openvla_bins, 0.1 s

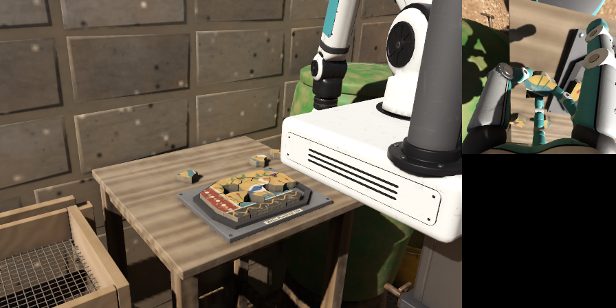R 239 21 1088, -1 93 37, -99 -7 15, 48, tips 0 -32 147, 102 -34 138, 19 27 147, -19 26 147, -107 -35 134. Base. Camera 488, 1 -93 -37

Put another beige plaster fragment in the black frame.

124 129 124 127 160 142 53 128 128 128 128 128 128 128 128 128 128 128 128 128 128 128 128 128 128
